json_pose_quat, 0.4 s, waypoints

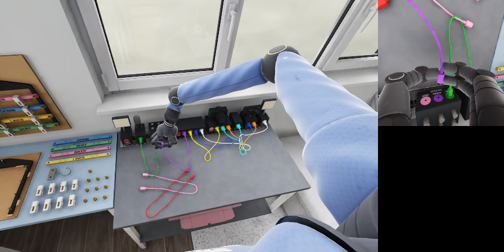R 763 -15 78, -4 29 -96, 11 95 28, 4, tips 0 -14 158, 15 11 159, -15 14 158. Base. Head -16 49. Camera 134 41 960, 63 -21 -75, -28 -96 4
{"arm": {"position": [0.763, -0.015, 0.078], "rotation": [0.029, -0.052, -0.988, -0.145], "gripper": 0.004, "thumb": [0.000, -0.014, 0.158], "index": [0.015, 0.011, 0.159], "middle": [-0.015, 0.014, 0.158]}, "base": [0.000, 0.000, 0.000], "head": [-0.284, 0.851]}

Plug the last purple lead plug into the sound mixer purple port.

{"arm": {"position": [0.801, -0.015, 0.052], "rotation": [0.024, -0.017, -0.988, -0.151], "gripper": 0.000, "thumb": [0.000, 0.004, 0.145], "index": [0.015, -0.005, 0.150], "middle": [-0.015, -0.002, 0.150]}}
